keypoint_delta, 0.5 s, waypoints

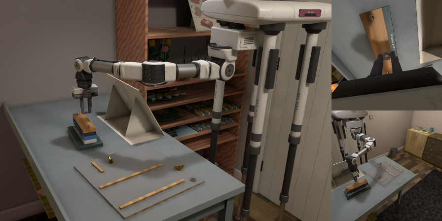R -359 535 1396, 1 100 0, 88 -1 47, 22. Base. Camera 677, 1 35 94, 100 -3 0

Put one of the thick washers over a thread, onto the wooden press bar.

R443510576503500503493500497 B500500500
